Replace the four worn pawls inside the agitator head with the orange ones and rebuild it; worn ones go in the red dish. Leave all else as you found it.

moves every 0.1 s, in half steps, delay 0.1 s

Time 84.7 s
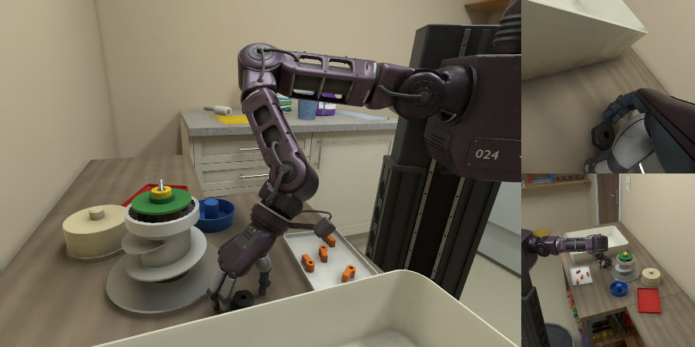C519 R500581332500600501418500443056t513504605i520573605m505574605r492534552l482533548e504497398

R501484499l500500501
R501462499r500500502l500500502
R499434501500502500500r500500502e513424496
R492414506500506500500e523402500
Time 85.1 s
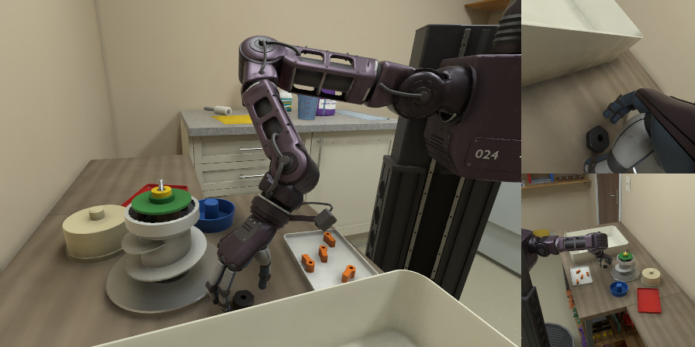C519 R500574332500600500418500443056t513504605i520573605m505574605r492534554l482533550e506489398

R479402513500514500500r500500502e534394503
R463398520500526500500
R455400526500532500500
R451400527500534500500
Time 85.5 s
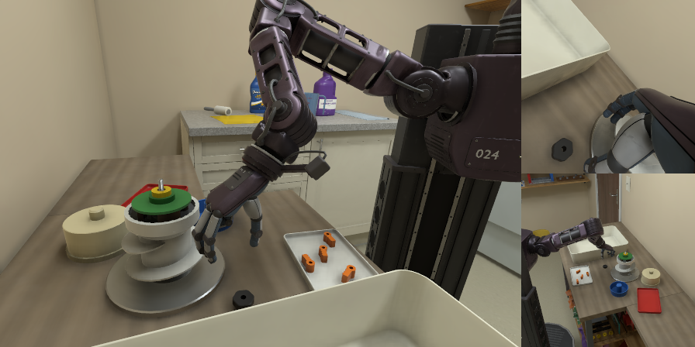C519 R493554335500600500410500457056t513504605i520573605m505574605r492534556l482533550e513469400

R446406528500536500500
R445418530501538501500
R442436530501538501500
R438446531500540500500e518476496
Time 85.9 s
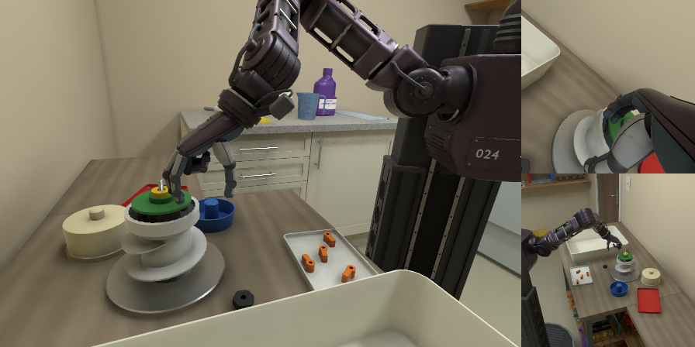C519 R482537341500600500402500482056t513504605i520573605m505574605r492534556l482533550e521457402

R441464531500540500500
R443478531501540501500
R449492528501536501500
R458502523501530501500
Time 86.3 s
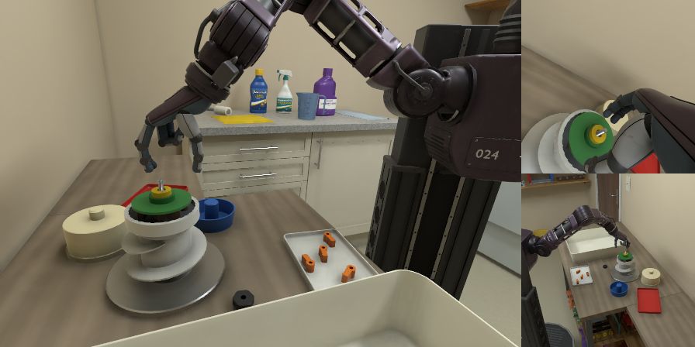C519 R470531348500600500400500509056t513504605i520573605m505574605r492534556l482533550e521456400

R472504514500520500500
R489502506
hold
R503500500501500501500
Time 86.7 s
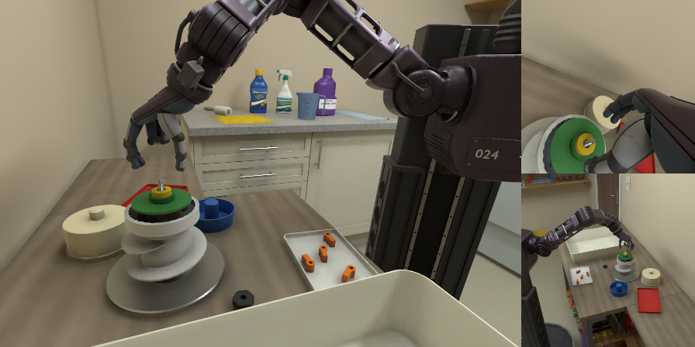C519 R466532350500600500402500518056t513504605i520573605m505574605r492534556l482533550e520458399

hold
hold
R503518500
R503536500
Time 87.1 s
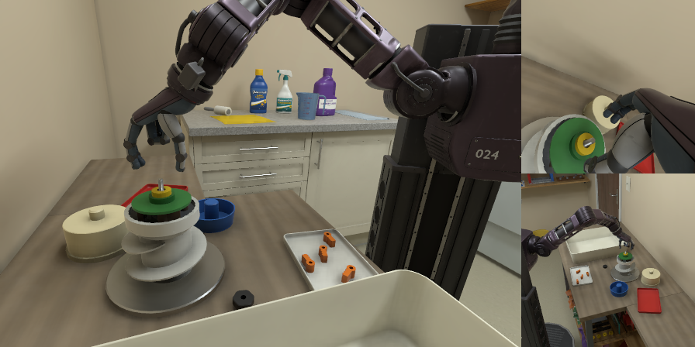C519 R466535350500600500402500518056t513504605i520573605m505574605r492534556l482533550e520458398

R501548499
R501546499
R504536499
R504526499e492510492
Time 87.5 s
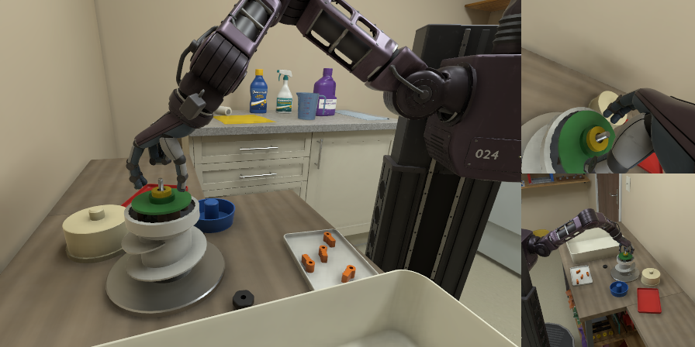C519 R466543350500600500402500518056t513504605i520573605m505574605r492534556l482533550e517462397

R503514500
hold
hold
hold
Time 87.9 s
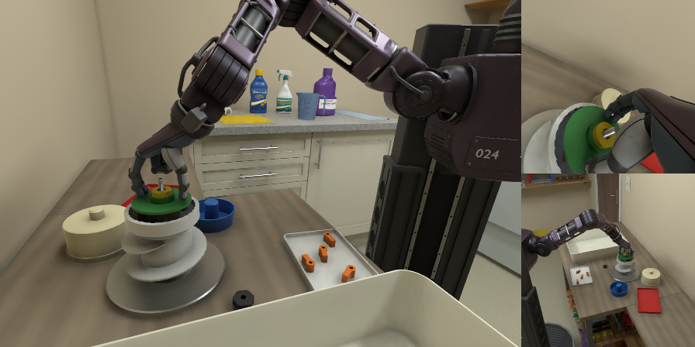C519 R466544350500600500402500518056t513505605i520573605m505574605r492534556l482533550e516463396

R501498499t500505500i500495500m500495500
hold
Ri500495500m500495500
Rt500504500i500495500m500495500
Rt500504500i500495500m500495500
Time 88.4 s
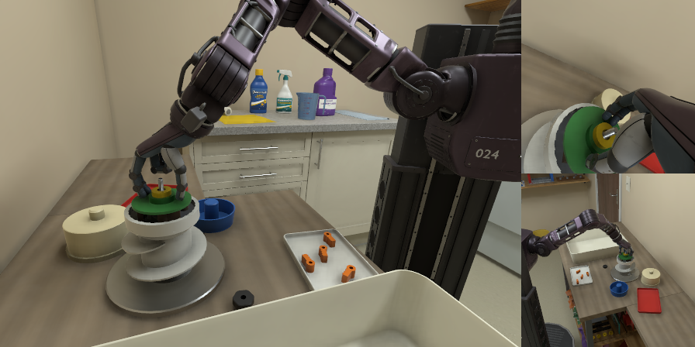C519 R466544350500600500402500518046t513509605i520568605m505568605r492534556l482533550e516463396

Rt500504500i500495500m500495500
Rt500504500i500495500m500495500
Rt500504500i500495500m500495500
Rt500504500i500495500m500495500
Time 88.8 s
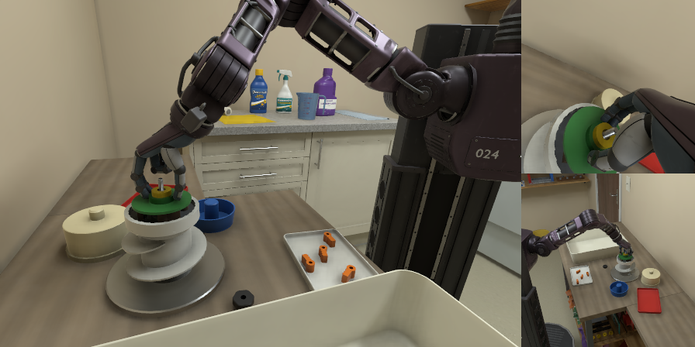C519 R466544350500600500402500518035t513514605i520562606m505562605r492534556l482533550e516463396

Rt500499500i500499500m500495500
Rt500505499i499497499m500498499r500500499
Rt501512498i499495499m500496498r500500497l500500498
Rt501517497i499492499m500494498
Ri499492498m500494498l501500498
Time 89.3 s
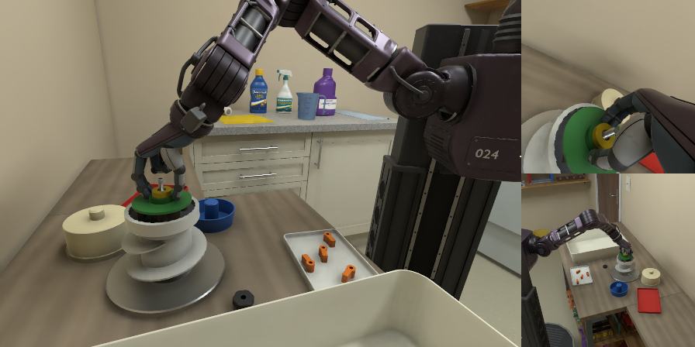C519 R466544350500600500402500518033t513515604i520561606m505561605r492534553l482533548e516463396

R503486500t501516497i499491498m500492498r500500498l501500498
R503462500t501515497r500500498
R504436499r500500498l500500498
R508416500r500500498l500500498
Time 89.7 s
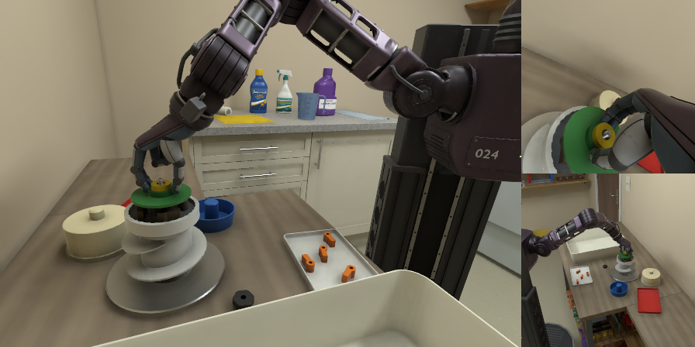C519 R466538349500600500402500518032t513515604i520560605m505560605r492534551l483533547e518460397

R527426501
R555456501r500500498l500500498
R579498500e516486521
R595528498e506498514
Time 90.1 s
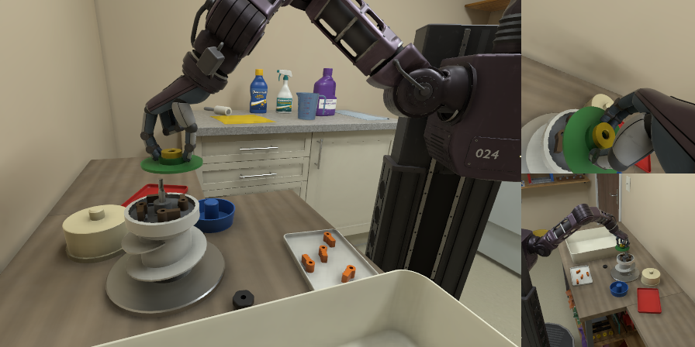C519 R476529350500600500402500518032t513515604i520560605m505560605r492534549l482533545e524454401

R595552498r499501498l500501499
R591566500
R583578501
R574584500e470528459
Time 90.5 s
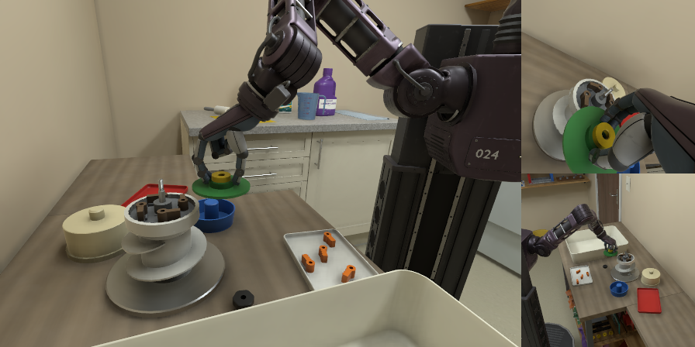C519 R494541350499600500402499518032t513515604i520560605m505560605r491535548l482534544e522456399

R559592500e462544451
R547600499e450568451
R535604499e450582453
R527602501e460578446
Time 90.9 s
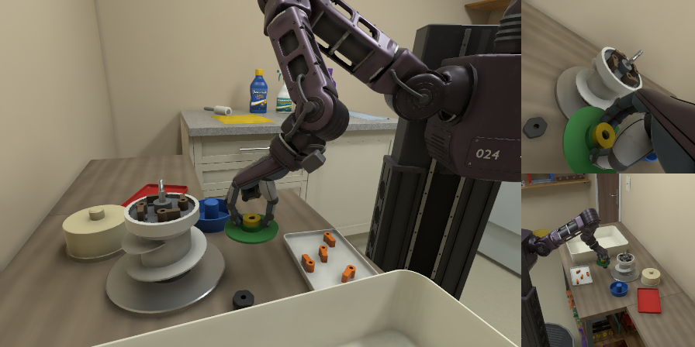C519 R504561350500600500402500518032t513515604i520560605m505560605r491535548l482534544e513468389

R520590500e470570451
R511572500e476564470
R506552500e482554490
R501534501e489538497
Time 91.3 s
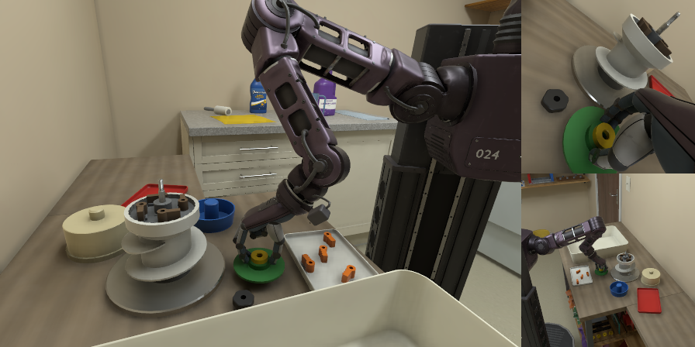C519 R506577350500600501402500518032t513515604i520560605m505560605r491535548l482534544e508481382

R501518501
hold
R501500499
R501500499
hold
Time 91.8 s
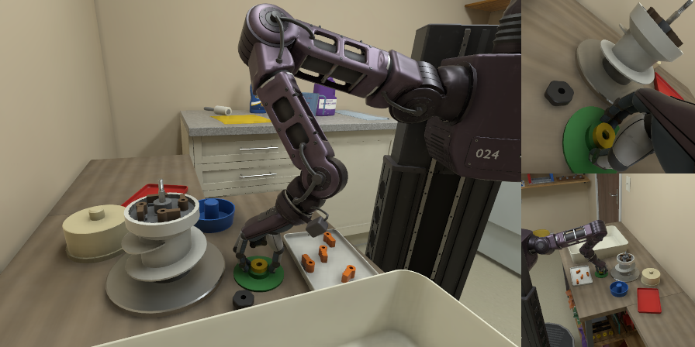C519 R506580350500600500402500518032t513515604i520560605m505560605r491535548l482534544e507484382

Rt501512498i499493499m500494498r500501499l500501499
Rt500504500i500498500m500498500r500501500l500501500
R503498500t500499500i500501500m500501500r500499500l500500501
Rt500497500i500503500m500503500r500499500l500499501
Rt500495500i500505500m500505500
Rt500493500i500509500m500509500r500500503l500500501
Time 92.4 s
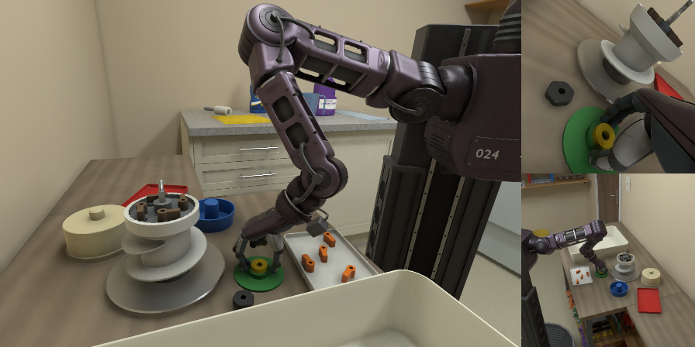C519 R506580350500600500402500518038t513512605i520563606m505563605r491534548l481534544e507484382

Rt500496500i500506500m500507500l500500503
Rt500499500r500501505l501499503
R501496499m500501500r500500505l500500502
R500474500l500500501
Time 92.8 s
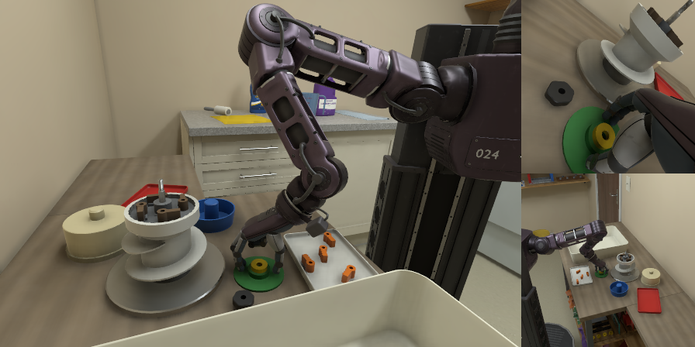C519 R506579350500600500402500518048t513509605i521569606m505570605r492535552l482533547e507484382

R499450501r500499503l500500501
R493430504i499500500e530420513
R487422510500498500500l500500501e540408520
R473408516500496500500l500500501e554396534
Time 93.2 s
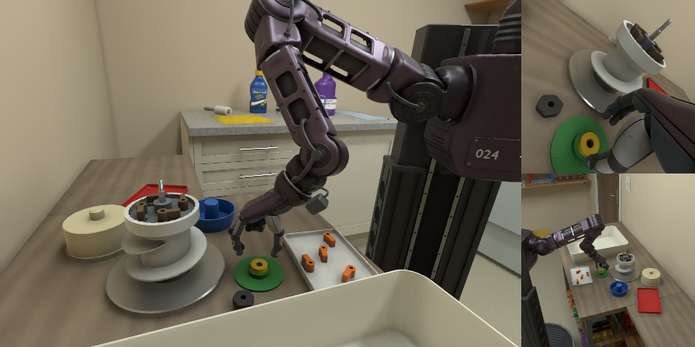C519 R504567351500600500401500517048t512509605i520569606m505570605r492534555l482533548e512469384

R462398521500496500500l500500501e558406561
R449398528501494501500l501499502e558424581
R441406534501492501500e547456598
R427422540500492500500e533486600
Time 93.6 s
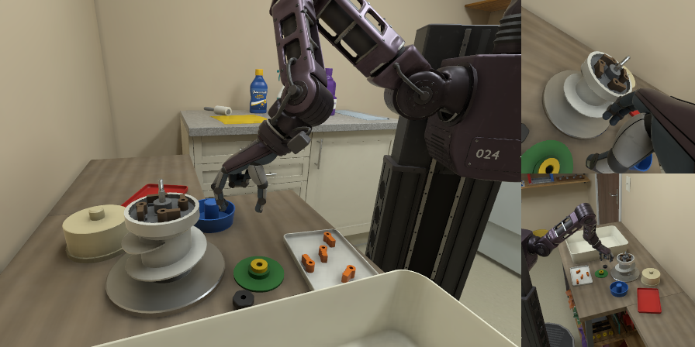C519 R494547357500600500401500513048t512509605i520569606m505570605r492534555l482533550e524454400

R415440545500490500500e518508592
R407458548501488501500e510518572
R401466551501488501500e507516549
R402472552501488501500
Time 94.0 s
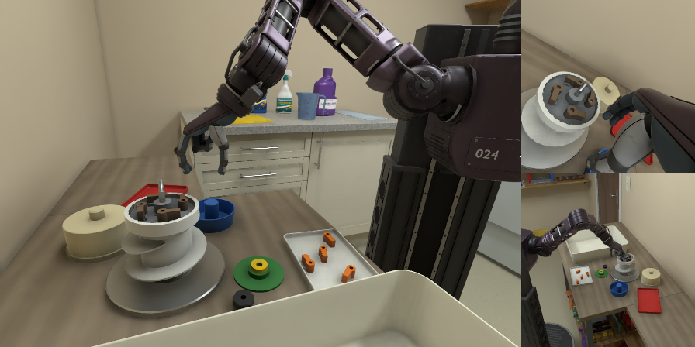C519 R475537366501600499400501506048t512509605i520569606m505570605r492534555l482533550e527456415

R401472554501488501500
R402472552501488501500
R404474551501488501500
R417476544501490501500
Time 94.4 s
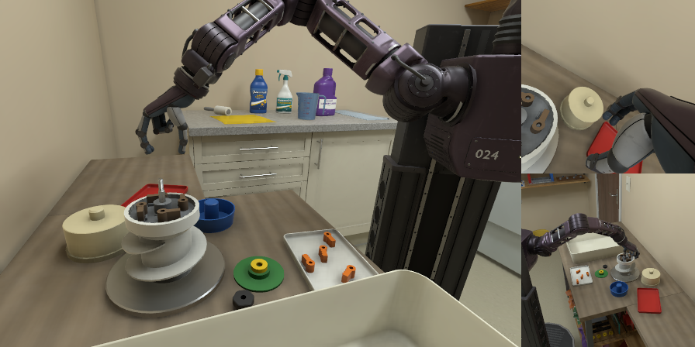C519 R452531379501600500400501497048t512509605i520569606m505570605r492534555l482533550e525460420

R436482533501492501500
R466488517
R489496506
R501498499
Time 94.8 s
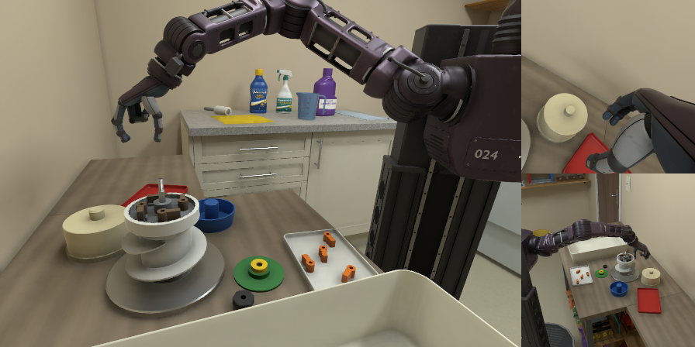C519 R446529382500600500400500494048t512509605i520569606m505570605r492534555l482533550e523465421

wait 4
R503500497
hold
R501500496
hold
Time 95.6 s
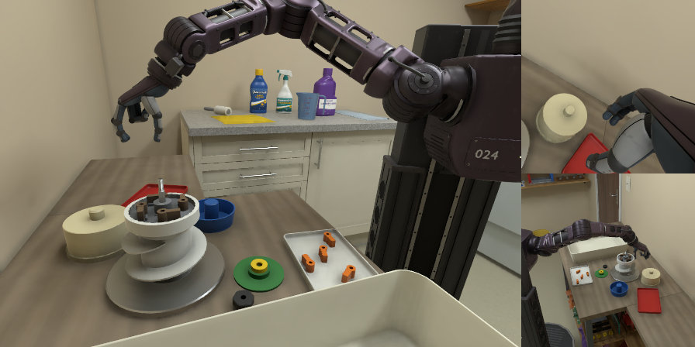C519 R446529382500600500400500494048t512509605i520569606m505570605r492534555l482533550e522465421

hold
hold
B498500503
B490498512
B479495524
